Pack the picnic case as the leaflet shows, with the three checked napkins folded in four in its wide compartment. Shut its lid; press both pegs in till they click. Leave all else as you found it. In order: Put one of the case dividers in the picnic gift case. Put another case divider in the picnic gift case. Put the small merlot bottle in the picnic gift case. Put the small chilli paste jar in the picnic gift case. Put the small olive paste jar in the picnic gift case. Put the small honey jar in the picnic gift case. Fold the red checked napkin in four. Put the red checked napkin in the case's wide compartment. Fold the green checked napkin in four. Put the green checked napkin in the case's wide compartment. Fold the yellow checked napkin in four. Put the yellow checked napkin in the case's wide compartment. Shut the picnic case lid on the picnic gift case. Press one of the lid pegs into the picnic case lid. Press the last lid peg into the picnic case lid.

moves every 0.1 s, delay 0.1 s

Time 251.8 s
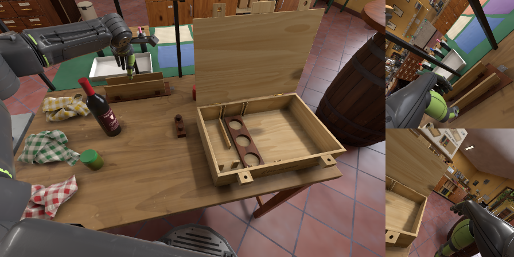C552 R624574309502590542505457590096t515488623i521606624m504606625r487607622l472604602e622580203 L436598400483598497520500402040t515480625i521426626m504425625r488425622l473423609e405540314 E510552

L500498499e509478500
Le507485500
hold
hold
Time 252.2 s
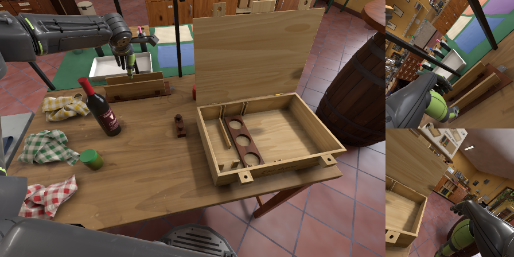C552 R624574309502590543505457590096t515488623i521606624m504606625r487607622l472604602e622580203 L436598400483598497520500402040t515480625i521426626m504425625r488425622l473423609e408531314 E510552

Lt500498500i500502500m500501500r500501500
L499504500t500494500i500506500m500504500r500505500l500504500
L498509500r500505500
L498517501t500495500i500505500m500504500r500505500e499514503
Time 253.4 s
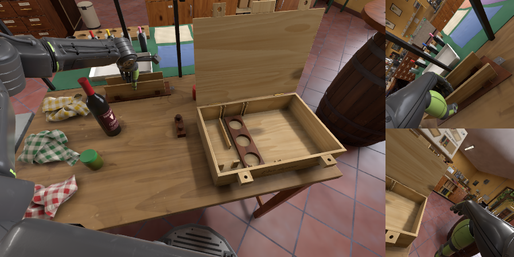C552 R624574309502590543505457590096t515488623i521606624m504606625r487607622l472604602e622580203 L435614400483598497520500402026t515473625i521433625m504433625r488432622l473430609e409540316 E510552

hold
Lt500495500i500505500m500505500r500505500l500505500
hold
Lt500495500i500506500m500505500r500505500l500505500
Lt500495500i500506500m500505500r500505500l500506500
Lt500495500i500506500m500505500r500505500l500506500
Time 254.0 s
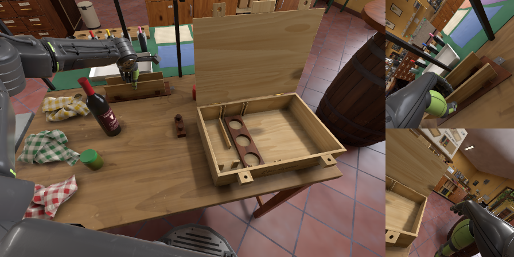C552 R624574309502590543505457590096t515488623i521606624m504606625r487607622l472604602e622580203 L435614400483598497520500402017t515469625i521437626m504437625r488437622l473434610e409540316 E510552

Lt500495500i500506500m500505500r500505500l500506500
Lt500495500i500506500m500505500r500506500l500506500
Lt500495500i500506500m500505500r500506500l500506500
Lt500499500i500502500m500505500r500506500l500505500
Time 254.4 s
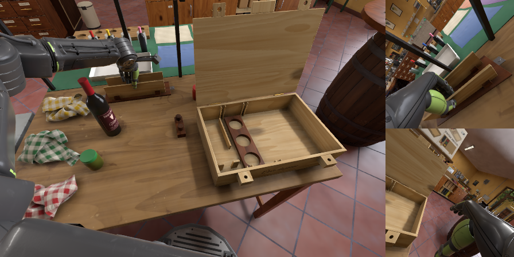C552 R624574309502590543505457590096t515488623i521606624m504606625r487607622l472604602e622580203 L435614400483598497520500402005t515464625i521444626m504443625r488443622l472442610e409540316 E510552

Lt500492498i500505498m500502499r500506500l500506500
Lt502478491i499511495m500504497r500503499
Lt504466483i498517492m500506496r501505498
Lt505463481i498518491m500507496r501506497
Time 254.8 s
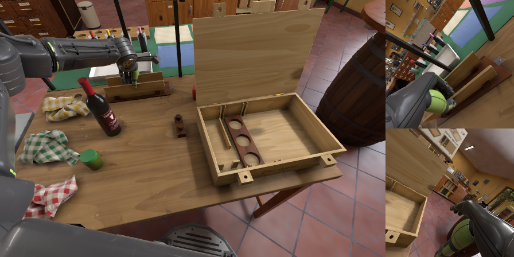C552 R624574309502590543505457590096t515488623i521606624m504606625r487607622l472604602e622580203 L435614400483598497520500402002t515463625i521447626m504446625r487448623l472449610e409540316 E510552

Lt505465482i500520491m501509496
L499499499
Lm501508496
hold
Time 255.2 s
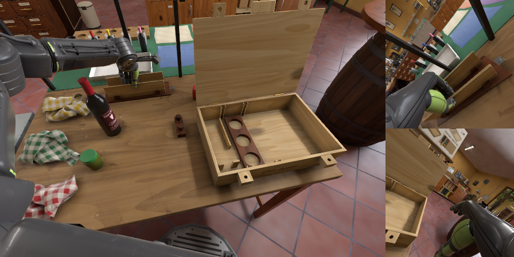C552 R624574309502590543505457590096t515488623i521606624m504606625r487607622l472604602e622580203 L435614400482598497520500402000t516462625i521447626m504446625r487447623l472450610e409540316 E510552

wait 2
L500490499
L500481499
L499476499t503465482r502508496
L499478498
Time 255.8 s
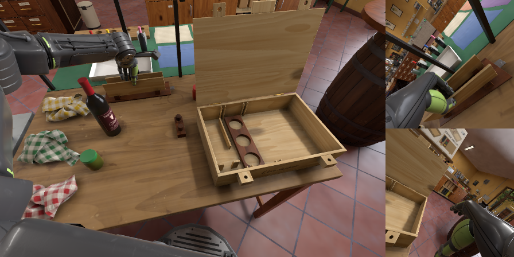C552 R624574309502590542505457590096t515488623i521606624m504606625r487607622l472604602e622580203 L435609400483598497520500402000t516462625i521447626m504447625r487447623l472450610e408538316 E510552

L499485499r501506497
Li498521490r500504498
hold
hold
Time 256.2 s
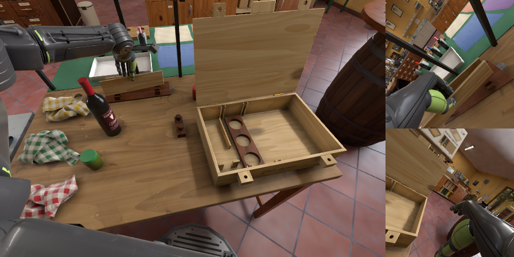C552 R624574309502590543505457590096t515488623i521606624m504606625r487607622l472604602e622580203 L435604400483598497520500402000t517461624i521446626m504447625r487449621l472450610e407536315 E510552

L500489499e501493499
L500477499e500488497
L500464498e499485496
L501460495500502500500e497484494
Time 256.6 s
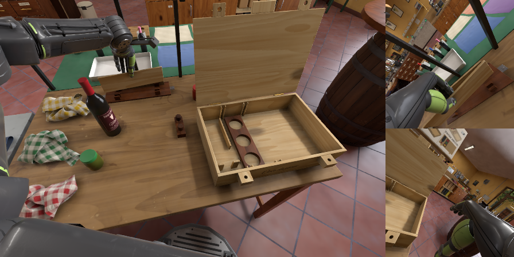C552 R624574309502590543505457590096t515488623i521606624m504606625r487607622l472604602e622580203 L435598400483598497520500402000t517461624i521446626m504447625r487449621l472450610e407534314 E510552

L506470492500509500500t501466483i498522490r501505498e493487492
L510484489500515500500
R499498499 L515492484500518500500
L520495479500518500500t500467483i499524489
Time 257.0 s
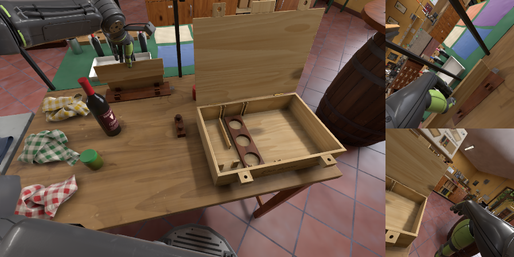C552 R624574309502590543505457590096t515488623i521606624m504606625r487607622l472604602e622580203 L439587397482598500505501400000t517460624i520445627m504447625r487450621l472450610e404528311 E510552

L525495476500518500500
L527495473500518500500
L527497472499518500500
L525498472499518499500e492498493
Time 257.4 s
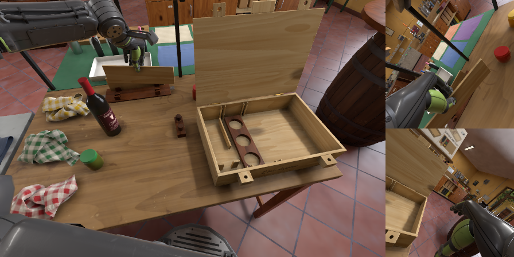C552 R624574309502590543505457590096t515488623i521606624m504606625r487607622l472604602e623580203 L450586386482598505477501403000t517460624i521445627m504447625r487450621l472450610e399528307 E510552

L523498472500518499500e492497492
L520498472500518500500t499468483i498524488
L517499471500518500500
L516499471500517500500
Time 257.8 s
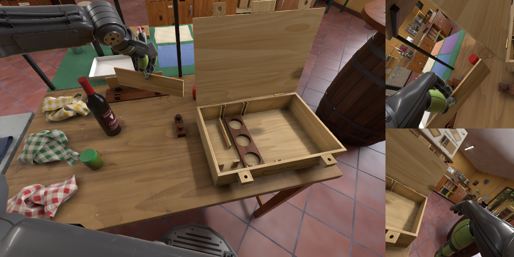C552 R624573309502590543505457590096t515488623i521606624m504606625r487607622l472604602e623580203 L460585374484598509452500413000t517460624i521445626m504447625r487450621l472450610e395527304 E510552

L515500469499517500500
L515501469499518499500
L515501468500518499500
L515501468500518500500t498468483m500506497e494500494
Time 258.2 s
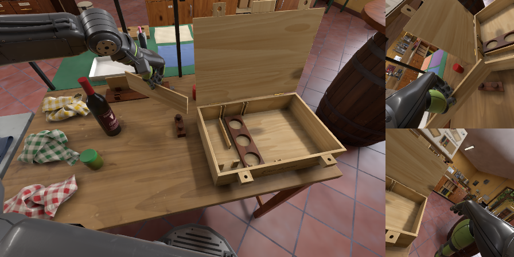C552 R624573309502590543505457590096t515488623i521606624m504606625r487607622l472604602e623580203 L468586361488598513430500429000t517460624i521445626m504447625r487450621l472450610e391529301 E510552

L516500468500518500500
L517500469499518500500
L519501469499518500500
L522501471500517500500
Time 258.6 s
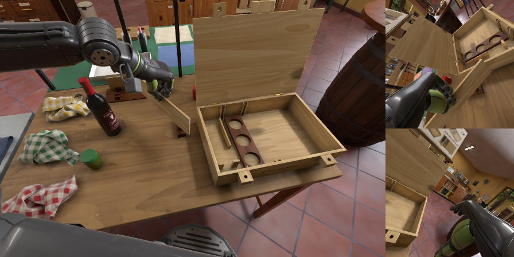C552 R624574309502590543505457590096t515488623i521606624m504606625r487607622l472604602e623580203 L475586348491598516413500450000t517460624i521445626m504447625r487450622l472450610e389529299 E510552

L528501471500514500500
L535501470499511500500e519490515
L540501472499509499500t497468483r501505498e528486519
L543501476500507499500
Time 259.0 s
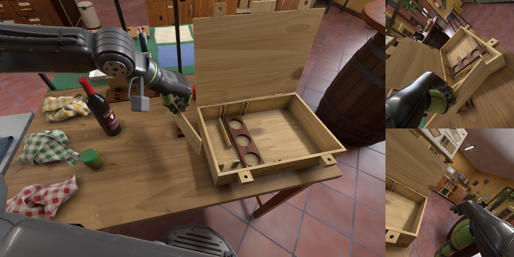C552 R624574309502590543505457590096t515488623i521606624m504606625r487607622l472604602e623580203 L489587335494598517405500469000t517460624i521445626m504447625r487450622l472450610e394528303 E510552

L546501483500507500500
L547502489500507500500
L548501499500504499500e547494520
L548500507500502499500e548495517
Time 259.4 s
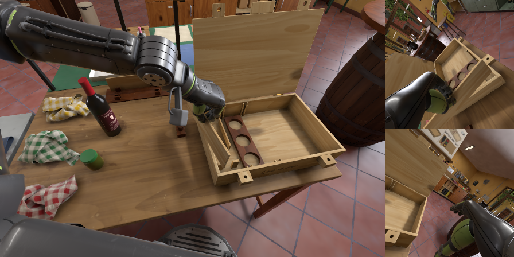C552 R624574309502590543505457590096t515488623i521606624m504606625r487607622l472604602e622580203 L510588329496598517402500479000t516460624i521445626m504447625r487450622l472450610e411523313 E510552

L548499510t496468483r502506497e549498515
L548499510e548501512
L547500510e548503509
L547501510e547506506
